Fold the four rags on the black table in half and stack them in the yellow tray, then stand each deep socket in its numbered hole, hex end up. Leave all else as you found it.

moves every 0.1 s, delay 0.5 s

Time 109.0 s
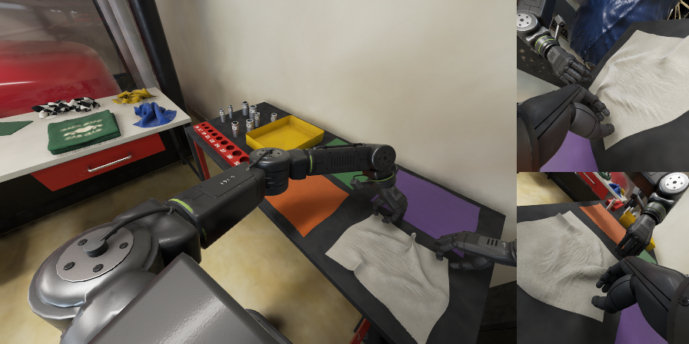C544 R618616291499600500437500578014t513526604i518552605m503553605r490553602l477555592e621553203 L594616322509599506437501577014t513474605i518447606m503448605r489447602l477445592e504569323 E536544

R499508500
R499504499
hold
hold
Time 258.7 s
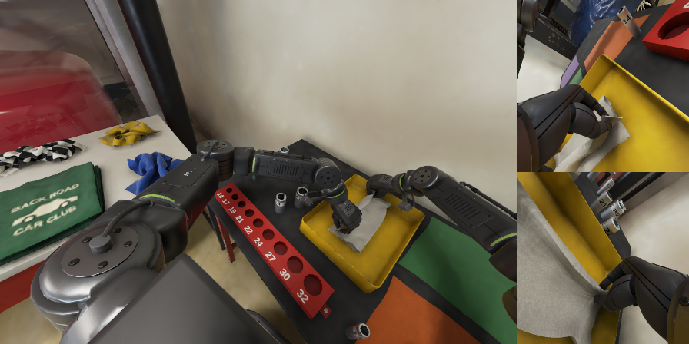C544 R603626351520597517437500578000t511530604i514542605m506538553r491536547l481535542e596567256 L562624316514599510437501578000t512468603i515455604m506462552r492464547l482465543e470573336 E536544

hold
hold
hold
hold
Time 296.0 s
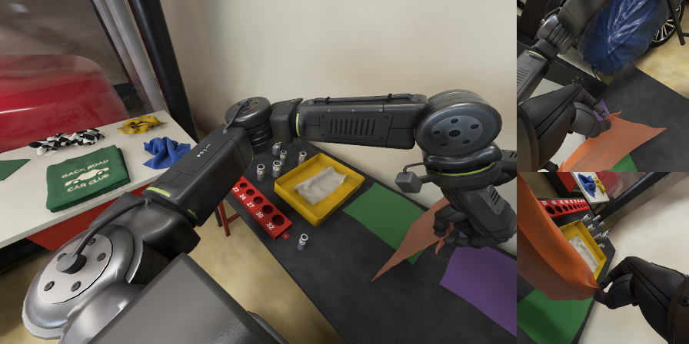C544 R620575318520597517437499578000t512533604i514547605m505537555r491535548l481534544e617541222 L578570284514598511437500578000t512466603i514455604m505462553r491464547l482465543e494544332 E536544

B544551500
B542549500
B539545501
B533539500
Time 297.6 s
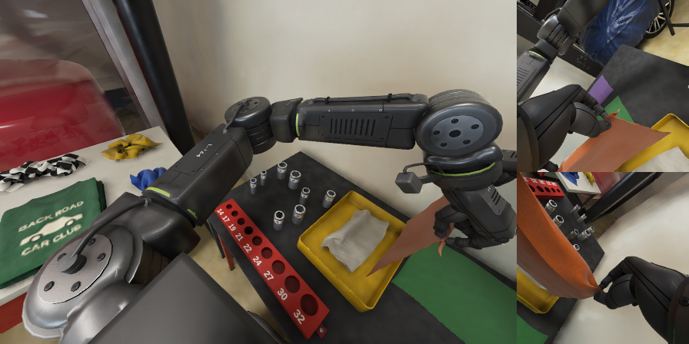C544 R620575318520597517437499578000t512533604i514547605m505537555r491535548l481534544e617541222 L578569284514598511437500578000t512466603i514454604m505462553r491464547l482465543e495544331 E536544

hold
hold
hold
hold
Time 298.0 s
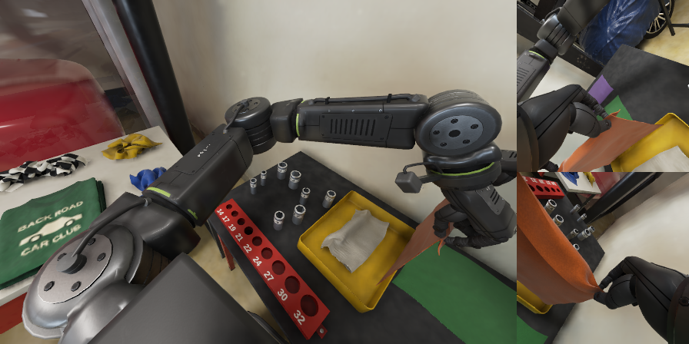C544 R620575318520597517437499578000t512533604i514547605m505537555r491535548l481534544e617540221 L578570284514598511437501577000t512466603i514454604m505462553r491464547l482465543e495544330 E536544

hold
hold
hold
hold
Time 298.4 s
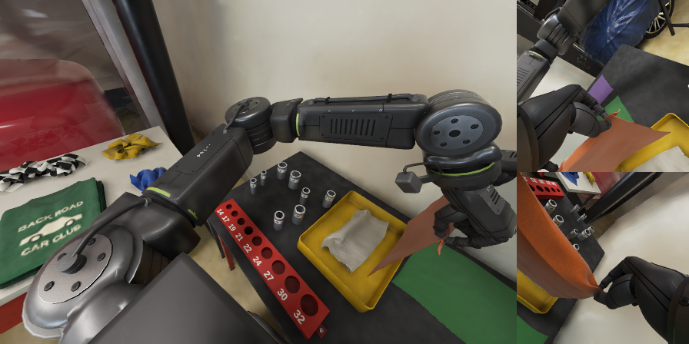C544 R620575318520597517437499578000t512533604i514547605m505537555r491535548l481534544e617541221 L578570284514598511437501577000t512466603i514454604m505462553r491464547l482465543e495544330 E536544

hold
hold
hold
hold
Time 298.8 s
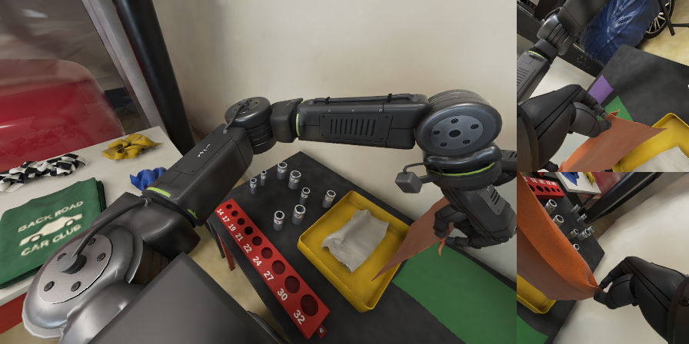C544 R620575318520597517437499578000t512533604i514547605m505537555r491535548l481534544e617541221 L578570284514598511437501578000t512466603i514454604m505462553r491464547l482465543e495544331 E536544

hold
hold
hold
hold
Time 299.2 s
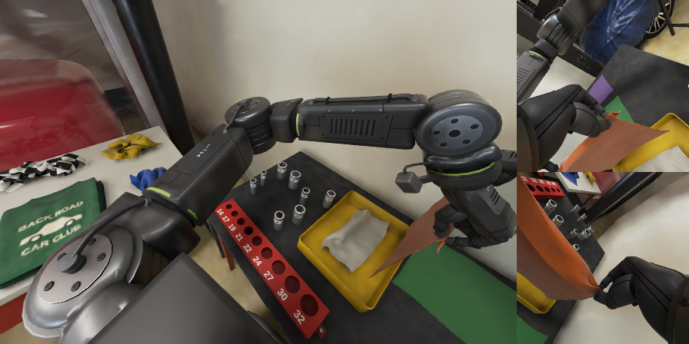C544 R620575318520597517437499578000t512533604i514547605m505537555r491535548l481534544e617541221 L578570284514598511437501577000t512466603i514455604m505462553r491464547l482465543e495544330 E536544

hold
R498502500 L498503500
R498506500 L498507500
R498512501 L498512501
R497516501 L497516501
R497521501 L497521502
R497525501 L496526502
R497528502 L496529503
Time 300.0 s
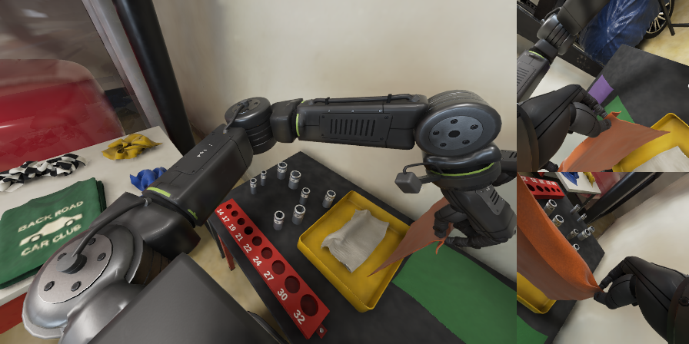C544 R620576318520597517437499578000t512533604i514547605m505537555r491535548l481534544e617541221 L578570284514598511437501578000t512466603i514455604m505462553r491464547l482465543e495544331 E536544

R496529503 L496530503
R495529504 L496530503
R494529504e499509506 L495530504500501500500
R492527507e498509509 L492528507
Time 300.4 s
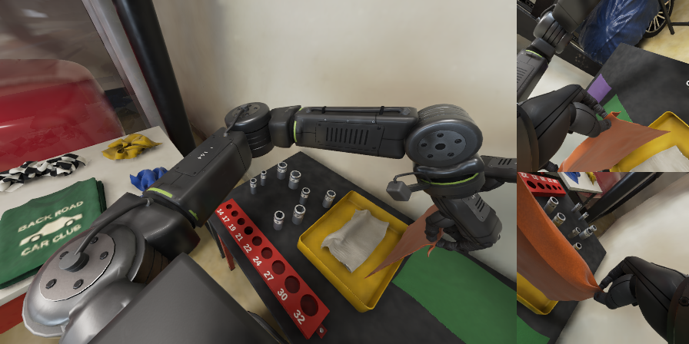C544 R620581318520597517437499578000t512533604i514547605m505537555r491535548l481534544e617543221 L578575284514598511437501577000t512466603i514455604m505462553r491464547l482465543e494547331 E536544

R489525510 L489525511
R487522514 L486522515
R485520517 L484520517e482509507
R484519518 L484519518
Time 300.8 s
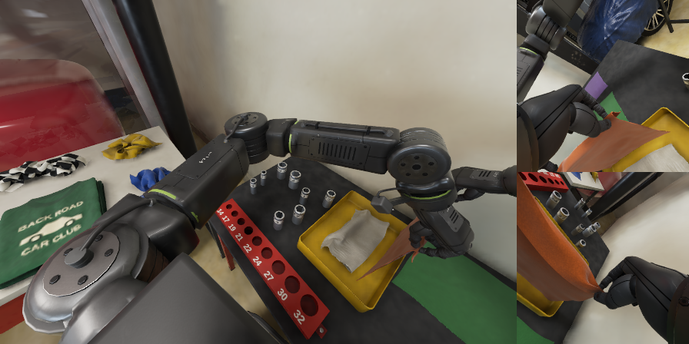C544 R619590319520597517437499578000t512533604i514547605m505537555r491535548l481534544e618547222 L577585285514598511437501577000t512466603i514455604m505462553r491464547l482465543e493552332 E536544

R483519518 L484519518
R483519518 L484520518
R484519517 L484520517
R485520517 L484520517
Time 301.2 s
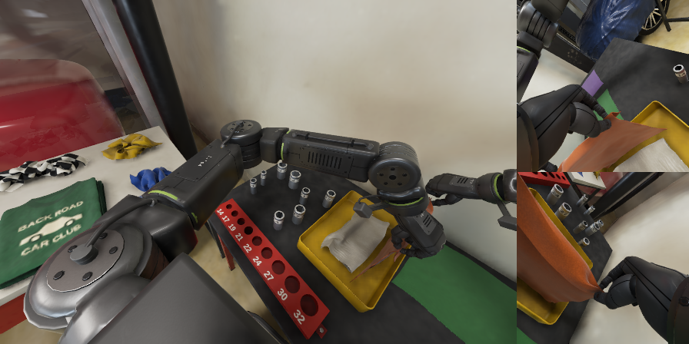C544 R617598323520597517437499578000t512533604i514547605m505537555r491535548l481534544e617549225 L574593289514598510437501578000t512466603i514455604m505462553r491464547l482465543e489558334 E536544

R485520517 L484520517
R485520517 L485520517
R484520517 L485520517
R484520517 L485520517
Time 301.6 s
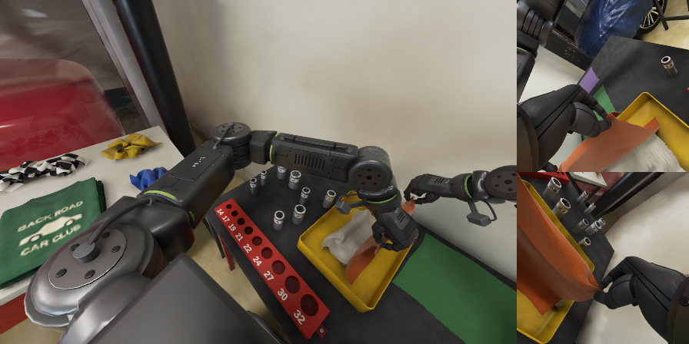C544 R612604329520597517437500578000t512533604i514547605m505537555r491535548l481534544e615552230 L570599294514598510437501578000t512466603i514455604m505462553r491464547l482465543e483560336 E536544

R485520516e487509522 L485521517
R485520516 L485521517
R485521516 L485521517
R485521516 L485521517
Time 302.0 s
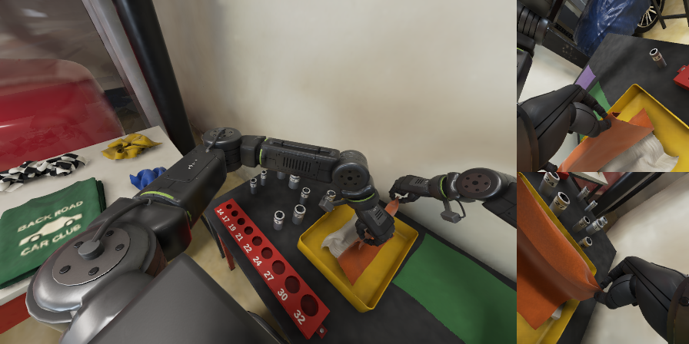C544 R608611334520597517437500578000t512533604i514547605m505537555r491535548l481534544e612556236 L565606300514598510438501578000t512466603i514455604m505462553r491464547l482465543e476564337 E536544

R486521516 L485521516
R485521516 L486521516
R485520516 L486521516
R486519515 L487519515
